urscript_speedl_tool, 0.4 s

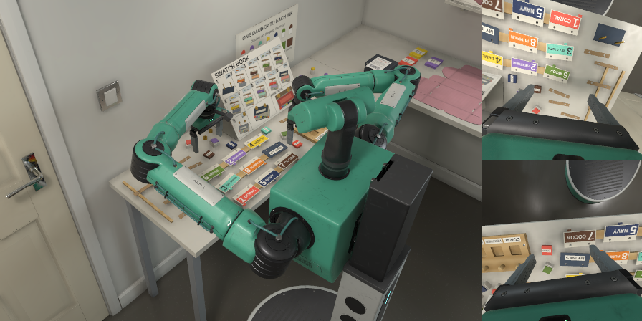R 221 1140 1390, 0 100 0, -61 0 -79, 110. L -120 1068 1261, 0 100 0, -65 0 -76, 110. Base. Camera 2055, 0 68 74, 100 0 0

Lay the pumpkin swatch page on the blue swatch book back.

speedl(in_tool([0.002, -0.002, 0.003, 0.00, 0.00, 0.00]), a=5) # right
rq_move(0) # right
speedl(in_tool([0.082, -0.170, 0.125, 0.01, 0.01, 0.07]), a=5) # left
rq_move(0) # left
set_base([0.000, 0.000, 0.000])
